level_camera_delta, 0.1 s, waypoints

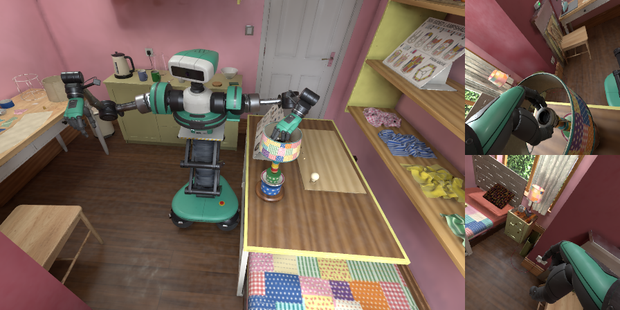R -604 555 808, 17 99 -1, 4 -2 -100, 39, tips 15 10 125, 15 83 126, 6 44 74, -10 40 66, -21 39 59. L 234 582 799, 1 100 0, 83 -1 55, 37, tips 16 -21 124, 24 -73 125, 7 -74 125, -10 -43 56, -22 -42 51. Base. Camera 1705, 2 64 77, 100 -3 0

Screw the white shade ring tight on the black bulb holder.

R501500500501499499501t500500500i500501500m500500500r500500500l501500500 L501500499501494501486t500499500i500501500m500501500r501500500l500500500 B499501500
